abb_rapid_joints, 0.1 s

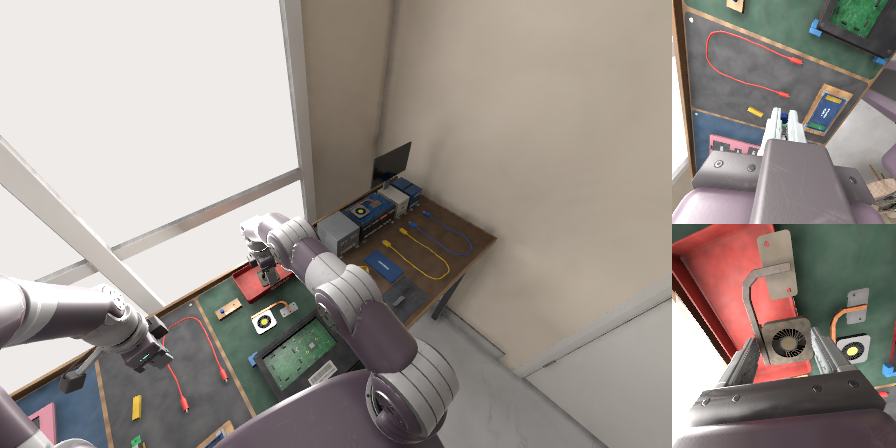R joints -16 71 6 52 0 51 -82, 587 -38 876, 1 0 -100, -99 -14 -1, 73. L joints 8 9 12 128 0 31 -74, 345 227 1043, 1 0 -100, -92 -40 -1, 11. Torso joints 762. Base. Camera 16 -34 1640, 64 -30 -71, -43 -91 0
T_ROB_R: MoveAbsJ [-15.9,70.7,5.7,52.2,0.1,51.0,-82.2], vmax, fine, tool0;
T_ROB_R: g_MoveTo 72.8;
T_ROB_L: MoveAbsJ [7.7,8.7,11.6,127.9,0.2,31.0,-74.2], vmax, fine, tool0;
T_ROB_L: g_MoveTo 10.7;
Set_torso [761.9];
Set_base [0.0,0.0,0.0];

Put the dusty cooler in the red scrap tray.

T_ROB_R: MoveAbsJ [-16.3,70.4,5.7,52.5,-0.2,50.9,-81.7], vmax, fine, tool0;
T_ROB_R: g_MoveTo 63.0;
T_ROB_L: MoveAbsJ [8.5,8.6,11.7,128.1,0.4,30.9,-75.1], vmax, fine, tool0;
T_ROB_L: g_MoveTo 0.0;
Set_base [24.3,-33.3,4.8];
